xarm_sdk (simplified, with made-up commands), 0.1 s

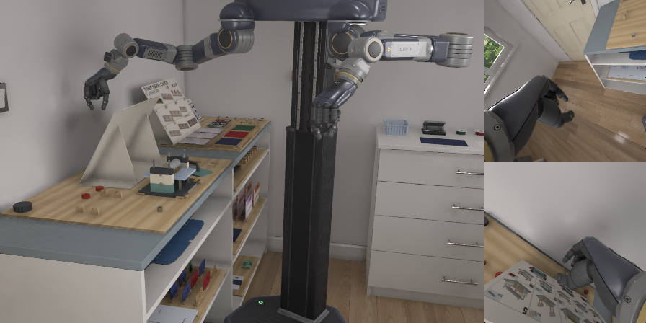R 397 -585 274, 5 6 -100, 46 -89 -3, 15, tips 16 26 124, 16 68 125, 6 43 75, -10 40 65, -22 39 59. L 387 298 295, 0 1 -100, -94 34 0, 12, tips 15 -28 124, 15 -66 126, 6 -44 74, -10 -40 66, -22 -39 59. Base. Camera 1521 850 569, -78 -56 -27, -58 81 1
right.set_servo_cartesian([397.1, -585.3, 274.4, -178.1, -4.0, 27.4])
right.set_gripper_position(130)
right.move_thumb(15.6, 25.8, 124.4)
right.move_index(15.6, 67.6, 125.3)
right.move_middle(6.1, 43.5, 74.6)
right.move_ring(-9.9, 40.0, 65.4)
right.move_little(-21.6, 38.8, 59.2)
left.set_servo_cartesian([386.9, 298.4, 294.6, 179.7, 0.2, -109.8])
left.set_gripper_position(108)
left.move_thumb(15.2, -27.7, 124.4)
left.move_index(15.2, -66.1, 125.5)
left.move_middle(6.3, -43.7, 73.9)
left.move_ring(-10.1, -40.0, 65.8)
left.move_little(-21.7, -38.7, 59.4)
base.move(0.0, 0.0, 0.0)

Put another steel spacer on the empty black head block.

right.set_servo_cartesian([379.1, -616.5, 230.8, -178.1, -4.5, 7.9])
right.set_gripper_position(24)
right.move_thumb(15.6, 36.8, 121.4)
right.move_index(16.6, 56.6, 122.3)
right.move_middle(6.1, 43.5, 71.6)
right.move_ring(-9.9, 41.0, 63.4)
right.move_little(-20.6, 39.8, 57.2)
left.set_servo_cartesian([387.0, 298.5, 294.7, 179.7, 0.2, -109.8])
left.set_gripper_position(110)
left.move_thumb(15.3, -27.6, 124.4)
left.move_index(15.1, -65.7, 125.4)
left.move_middle(6.2, -43.9, 73.9)
left.move_ring(-10.2, -40.7, 64.9)
left.move_little(-21.4, -38.6, 59.4)
base.move(0.2, 0.0, 0.0)
